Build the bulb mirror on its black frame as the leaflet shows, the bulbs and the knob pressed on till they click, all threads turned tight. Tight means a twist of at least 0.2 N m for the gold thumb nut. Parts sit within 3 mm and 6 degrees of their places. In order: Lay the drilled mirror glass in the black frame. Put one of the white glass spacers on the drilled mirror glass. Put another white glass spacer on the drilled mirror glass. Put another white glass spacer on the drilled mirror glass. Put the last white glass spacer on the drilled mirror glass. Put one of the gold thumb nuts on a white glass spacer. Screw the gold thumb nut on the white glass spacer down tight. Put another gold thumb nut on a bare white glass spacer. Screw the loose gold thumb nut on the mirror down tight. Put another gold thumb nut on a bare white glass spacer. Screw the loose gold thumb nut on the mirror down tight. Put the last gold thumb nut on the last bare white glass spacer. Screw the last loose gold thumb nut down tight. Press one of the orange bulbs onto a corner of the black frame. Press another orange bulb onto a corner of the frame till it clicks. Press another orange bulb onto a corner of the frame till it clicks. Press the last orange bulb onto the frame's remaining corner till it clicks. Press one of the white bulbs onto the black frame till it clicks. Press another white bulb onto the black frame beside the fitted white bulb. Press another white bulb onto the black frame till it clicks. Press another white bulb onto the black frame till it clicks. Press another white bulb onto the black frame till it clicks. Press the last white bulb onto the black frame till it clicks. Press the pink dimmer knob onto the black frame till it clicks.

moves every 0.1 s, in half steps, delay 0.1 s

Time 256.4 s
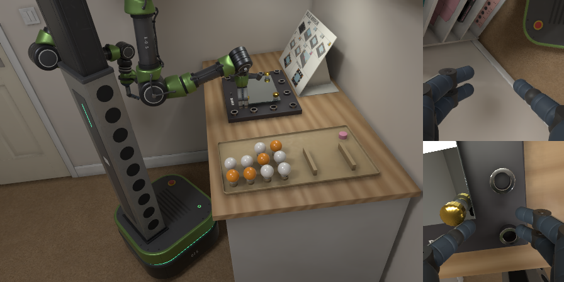C538 R513685550500600501498501400045t500471645i512533647m488533647e430638509 L387693609530592526430539440045t500532645i512469647m488470647e320611553

R557500524t500492501
R568500497t500493501
R553502466t500499500
R526502445t500502500
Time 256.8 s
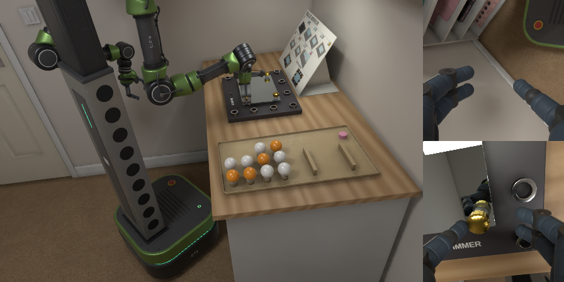C538 R518685555499600501499501400055t500461646i512533647m488533647e437639511 L387693610530592525430539440045t500532645i512469647m488470647e320611553

R492498443t500504499
R461498454t500505499
R442498480t500507499
R435500509
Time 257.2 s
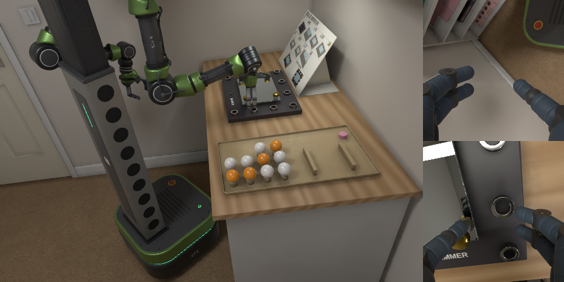C538 R522685547500600501497501400054t500462646i512533647m488533647e437639511 L388693609529592525430539440045t500532645i512469647m488470647e320611553

R450498538t500501500
R476498555
R510500557t500497501
R535500549t500495501
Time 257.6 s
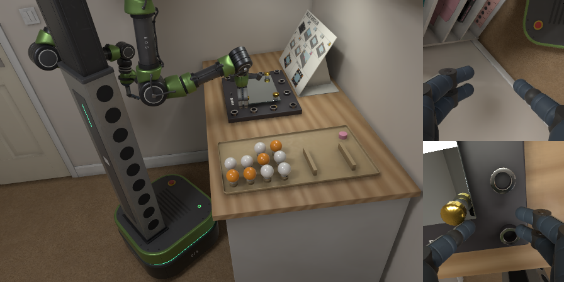C538 R513685550500600501498501400046t500471644i512533647m488533647e430638509 L387693609530592526430539440045t500532645i512469647m488470647e320611553

R538500534t500493501
Rt500493501
R519502508t500498501
hold
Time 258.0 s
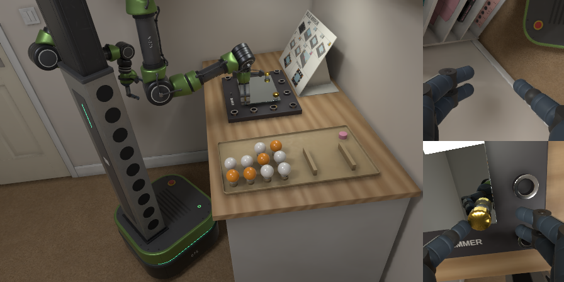C538 R517685556499600501498501400052t500464645i512533647m488533647e436639510 L387693610530592525430539440045t500532645i512469647m488470647e320611553

Rt500501500
Rt500502499
hold
hold
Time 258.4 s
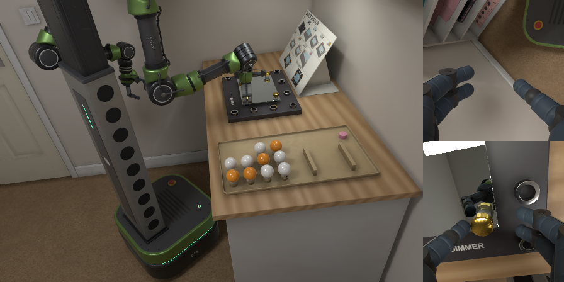C538 R518685557500600501498501400052t500464646i512533647m488533647e437639510 L388693609530592526430539440045t500532645i512469647m488470647e320611553

R500500500t500501500
hold
R498500498
hold
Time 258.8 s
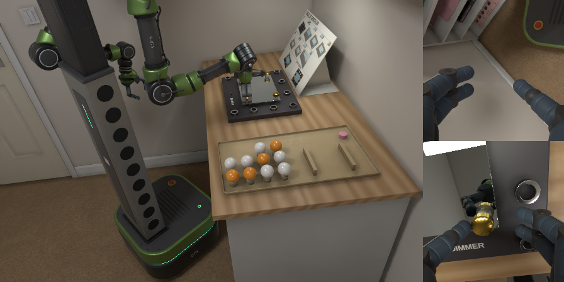C538 R518685557500600501498501400051t500465645i512533647m488533647e437639510 L388693609529592525430539440045t500532645i512469647m488470647e320611553

hold
hold
R521502490
R538504478
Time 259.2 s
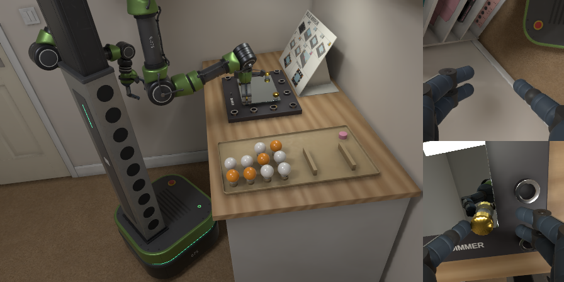C538 R517685556500600501498501400052t500465645i512533647m488533647e437639510 L388693609530592525430539440045t500532645i512469647m488470647e320611553

R536504460
R516504444t500503500
R486502441
R459502452t500505500
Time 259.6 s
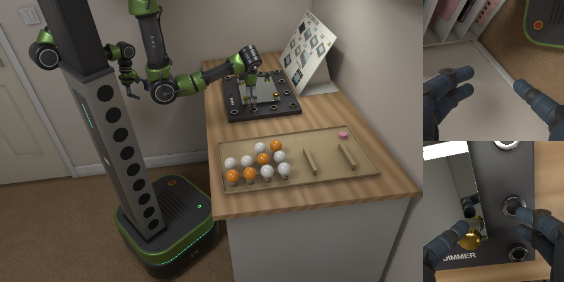C538 R523686551500600501498501400054t500463646i512533647m488533647e439639511 L388693610529592525430539440045t500532645i512469647m488470647e320611553

R441500478
R434500507
R452498537
R476500555t500497500
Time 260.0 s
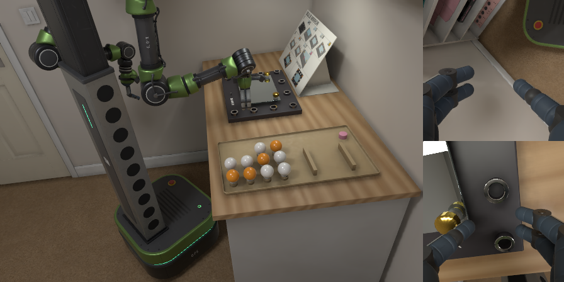C538 R514686548500600501498501400047t500470645i512533647m488533647e430638509 L388693609530592526430539440045t500532645i512469647m488470647e320611553

R509500561t500496500
R534500557t500494500
R539500542t500493501
Rt500495501
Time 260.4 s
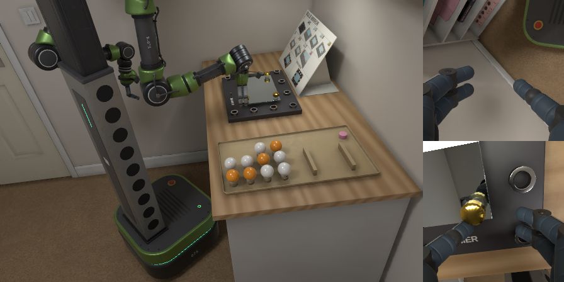C538 R515686556499600501498501400050t500466645i512533647m488533647e433639509 L387693609530592526430539440045t500532645i512469647m488470647e320611553

hold
Rt500501500
hold
R498498500
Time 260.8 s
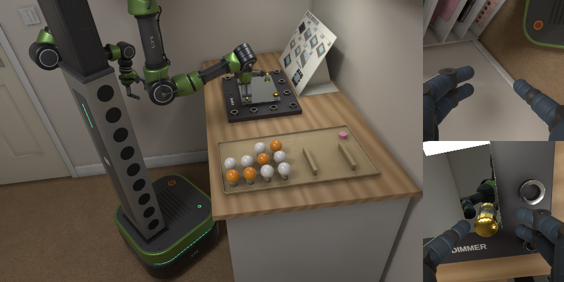C538 R518686558499600501498501400052t500465646i512533647m488533647e437639510 L388693609529592526430539440045t500532645i512469647m488470647e320611553

R498500502500494500500t500504500i500496500m500496500
R499502506500470500500t500508500i500493500m500494500
R499504510500442500500t500504499i500497500m500497500
R499504514500420498500t500503500i500497500m500497500
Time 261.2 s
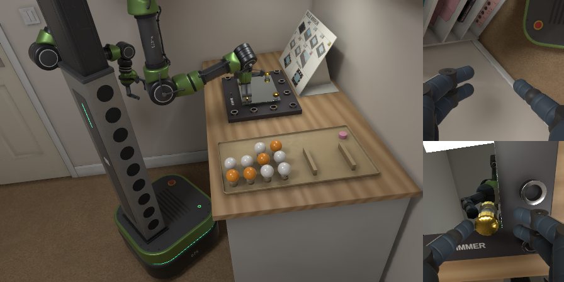C538 R517686558499600501506501400043t500469646i512529647m488530647e438639510 L388693609530592526430539440045t500532645i512469647m488470647e320611553

R500504516500410498500t500505500i500495500m500495500
R499502512500406500500
R499502508500410500500t500502500i500499500m500499500
R498500504500434502500t500505499i500496499m500496499
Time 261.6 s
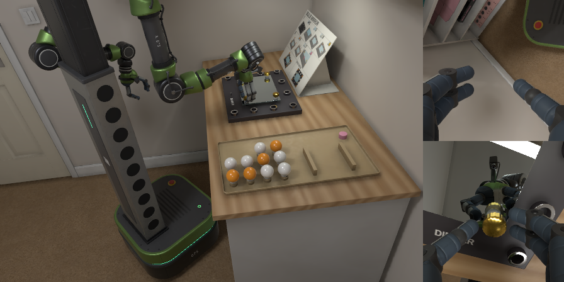C538 R517687560500600500556500417034t500474646i512525647m488525647e447639514 L388693609530592526430539440045t500532645i512469647m488470647e320611553

R498498502500462502500t500501500i500498500m500498500
Rt500504499i500497499m500497499
Rt500507498i500494499m500495499
R500500498500498500500t500499500i500500501m500500501
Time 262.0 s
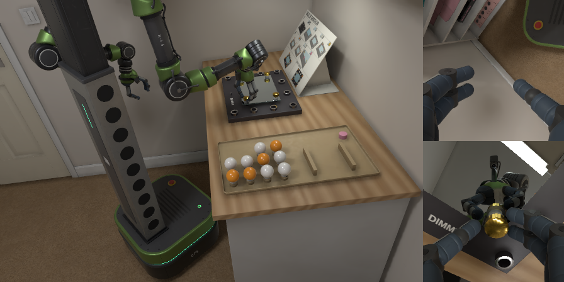C538 R517687561500600501569501428027t500478645i512522646m488522646e450639515 L388693609529592525430539440045t500532645i512469647m488470647e320611553

Ri500501501m500501501
hold
hold
R498500500500502500500t500503501i500495500m500496500
R498500500500508500500t500504500m500495500
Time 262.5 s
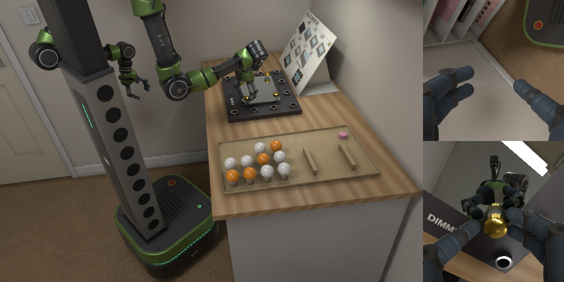C538 R517687560500600501569501428030t500476645i512523647m488523647e450639515 L388693609529592525430539440045t500532645i512469647m488470647e320611553

R498498500500530500500t500505500i500495500m500495500
R500498500500554500500t500505500i500495500m500495500
R500498500500574500500t500505500i500499500m500500499
R500498500500586500500t500501500i500499500m500498500
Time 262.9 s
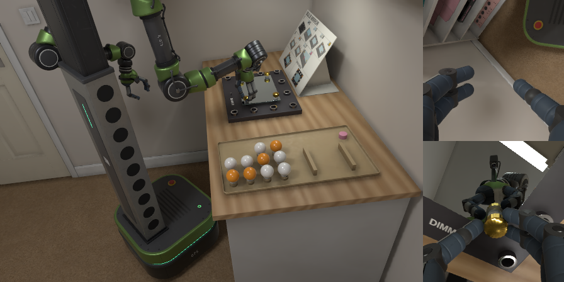C538 R517687560500600500560500420021t500481645i512518647m488519647e448639514 L388693609529592525430539440045t500532645i512469647m488470647e320611553

R498500500500590500500t500511495i500491496m500490496
R500498500502592500500t500521489i500481492m500481493
R500498500502594500500t500529484i500475488m500475489
R498496500502594500500t500527485m500478490
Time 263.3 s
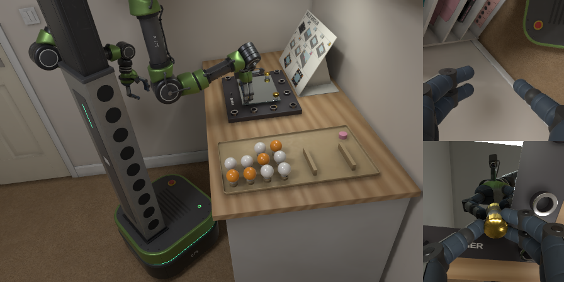C538 R518687561499600500511500401015t500484644i512516646m488516646e439639511 L388693610529592525430539440045t500532645i512469647m488470647e320611553

R498496500502594500500t500527485m500478490
R498496500502594500500i500477490
R498496500502594498500
R498496500502588498500
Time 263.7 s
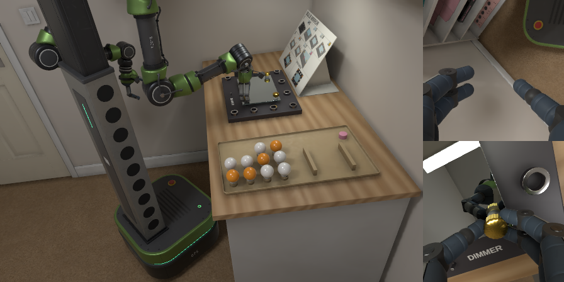C538 R518688560499600500461500408014t500484644i512515646m488515646e433639507 L388693610529592525430539440045t500532645i512469647m488470647e320611553

R498496500502564498500
R498494500502538498500
hold
hold
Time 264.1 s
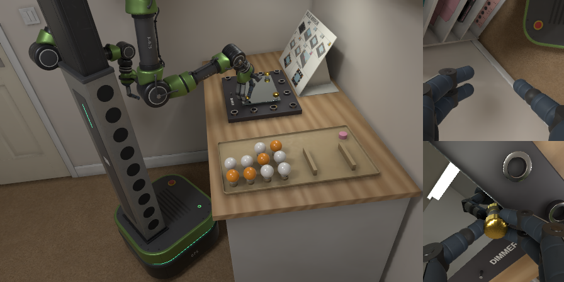C538 R518688560499600501434500425014t500484644i512515646m488515646e431638506 L388693609529592525430539440045t500532645i512469647m488470647e320611553

hold
hold
R498496500500502500500t500521490i500482493m500484494
R496496500500498500500t500507497i500494498m500494498
R496496500500462500500t500499500i500501500m500501500
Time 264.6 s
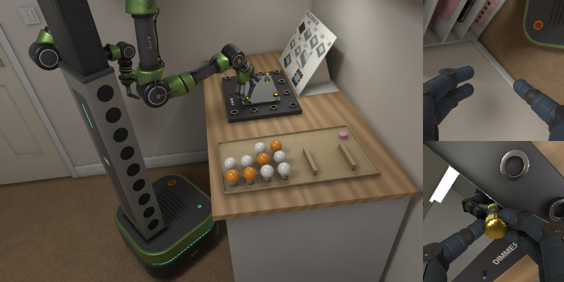C538 R518688560499600501432500427015t500484644i512515646m488516646e431638505 L388693609529592526430539440045t500532645i512469647m488470647e320611553

R496496500500420500500t500498500i500502500m500502500
R496496502502386500500t500498500i500503500m500504500
R498498502502370498500t500498500i500504500m500504500
R498498502504364498500t500499499
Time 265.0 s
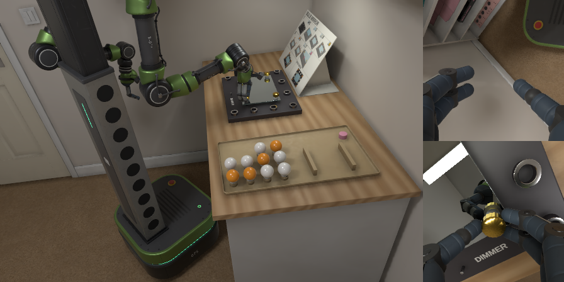C538 R517687560499600499475499403023t500479645i512519646m488519646e435639508 L388693609530592525430539440045t500532645i512469647m488470647e320611553

R500498502504362500500t500499499m500502500
R500498502502360500500i500502500m500502500
R500498502502368500500t500502501i500496500m500497500
R500496502502404502500t500502502m500497501
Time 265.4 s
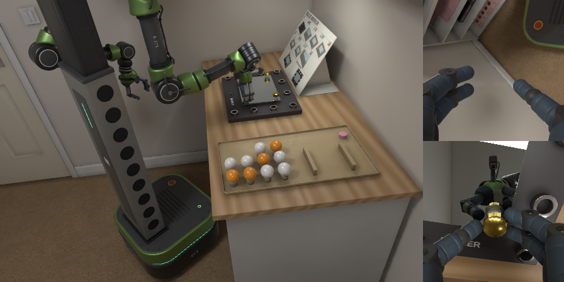C538 R517687560501600500539500408026t500478644i512521646m488521646e442639512 L388693609530592526430539440045t500532645i512469647m488470647e320611553

R500498500500452502500t500502501
R500498500500506502500t500504500i500501500m500496500
R500498500500546502500t500501500i500499500m500499500
R500498500500572502500t500509497i500492498m500493498
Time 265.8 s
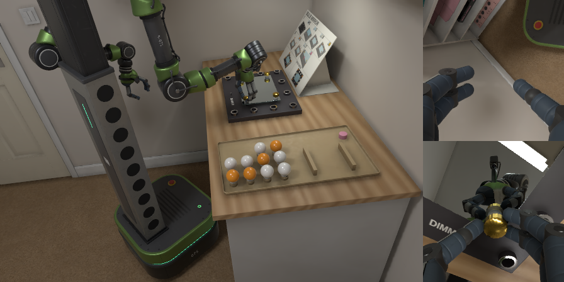C538 R517687560500600501560501420021t500481645i512520647m488518647e449639514 L388693609529592525430539440045t500532645i512469647m488470647e320611553

R500498500500584500500t500519491i500483494m500484494
R500500500500590500500t500529484i500476490m500475489
R500498500500592500500
R500498500500592500500t500528485i500478490m500475488
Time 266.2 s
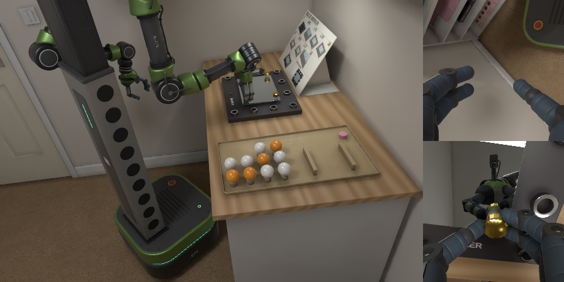C538 R518687561499600500520500402016t500484644i512516646m488517646e443639512 L388693610529592525430539440045t500532645i512469647m488470647e320611553

R498496500500592500500
R498496500502592500500t500527486
R498496500502594498500m500476489
R498496500502594498500
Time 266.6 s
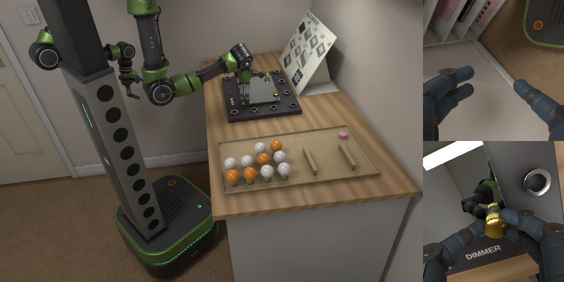C538 R518687560499600500465500406016t500484644i512516646m488517646e434639508 L388693610529592525430539440045t500532645i512469647m488470647e320611553

R498496500502588498500
R498496500502564498500
R498496500502538498500
hold
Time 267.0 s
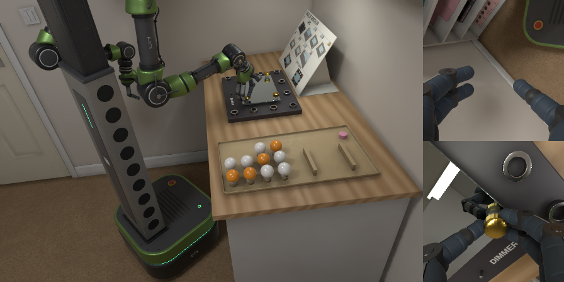C538 R518687560499600501432500426016t500484644i512516646m488516646e431638505 L388693609529592526430539440045t500532645i512469647m488470647e320611553

hold
hold
hold
R498496500500502500500t500521490i500483493m500482492
R498496500500498500500t500507497i500494498m500494498
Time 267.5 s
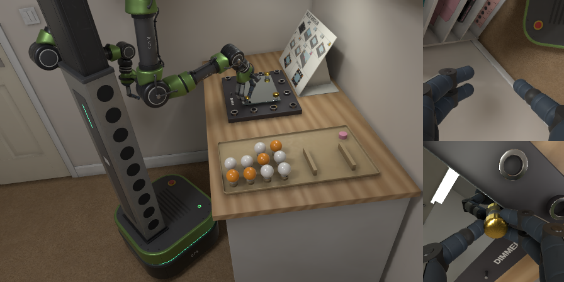C538 R518687560500600501430500428016t500484644i512516646m488517646e431638505 L388693609529592526430539440045t500532645i512469647m488470647e320611553

R496496500500462500500t500499500i500501500m500501500
R496496500500418500500t500498500i500502500m500502500
R496498500500384500500t500498500i500503500m500503500
R498498502502366498500t500498500i500503500m500504500
